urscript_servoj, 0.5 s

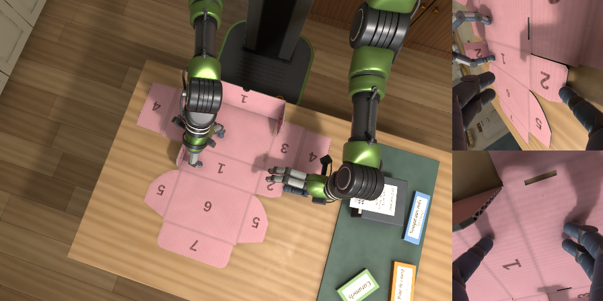R joints -18 15 81 -14 -59 -143, 607 -49 21, 1 17 -99, -98 21 2, 87, tips 0 -52 146, 12 52 147, -12 51 147. L joints 9 26 65 13 -85 -100, 642 170 52, 8 -79 -61, 12 61 -78, 79, tips 0 48 145, 12 -48 147, -12 -48 147. Torso joints 731. Base. Camera 767 58 933, -18 -6 -98, -31 95 0
servoj([-0.3134, 0.2670, 1.4146, -0.2377, -1.0305, -2.4968]) # right
rq_move(80) # right
set_thumb([0.000, -0.052, 0.146]) # right
set_index([0.012, 0.052, 0.147]) # right
set_middle([-0.012, 0.051, 0.147]) # right
servoj([0.1510, 0.4572, 1.1333, 0.2296, -1.4839, -1.7538]) # left
rq_move(95) # left
set_thumb([0.000, 0.048, 0.145]) # left
set_index([0.012, -0.048, 0.147]) # left
set_middle([-0.012, -0.048, 0.147]) # left
set_torso([0.731])
set_base([0.000, 0.000, 0.0000])

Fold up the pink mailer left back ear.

servoj([-0.3131, 0.2597, 1.3825, -0.2446, -0.9888, -2.4797]) # right
rq_move(82) # right
set_thumb([0.000, -0.056, 0.146]) # right
set_index([0.012, 0.043, 0.148]) # right
set_middle([-0.012, 0.051, 0.146]) # right
servoj([0.1353, 0.4594, 1.1296, 0.2281, -1.4807, -1.7384]) # left
rq_move(93) # left
set_thumb([0.000, 0.050, 0.146]) # left
set_torso([0.730])
set_base([0.000, 0.000, 0.0004])
